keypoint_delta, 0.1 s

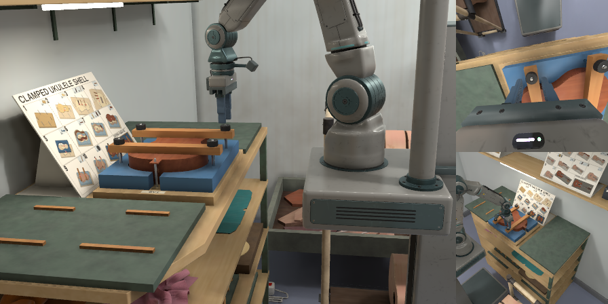R -20 314 1414, 1 100 -1, -29 0 -96, 40. Base. Camera 1346, -1 28 96, 100 4 0

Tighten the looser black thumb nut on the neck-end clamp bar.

R499501500500500501501500501 B500500500
